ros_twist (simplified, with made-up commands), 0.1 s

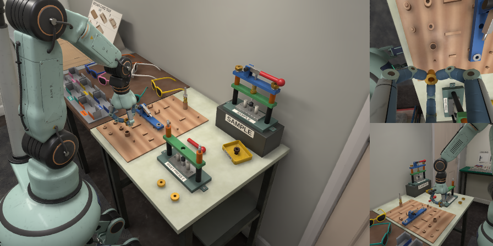R 267 102 106, 1 0 -100, 79 -61 0, 19, tips 0 -18 132, 15 9 132, -15 8 132. Base. Camera -127 -754 813, 50 61 -61, 78 -63 0

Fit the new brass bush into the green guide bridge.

twist: {linear: {x: 0.019, y: -0.172, z: 0.195}, angular: {x: -0.03, y: -0.01, z: 1.21}}
gripper: {position: 0.004}
thumb: {thumb_x: 0.000, thumb_y: 0.011, thumb_z: -0.010}
index: {index_x: -0.019, index_y: -0.011, index_z: -0.020}
middle: {middle_x: 0.021, middle_y: -0.010, middle_z: -0.020}
cmd_vel: {linear: {x: 0.000, y: 0.000}, angular: {z: 0.00}}
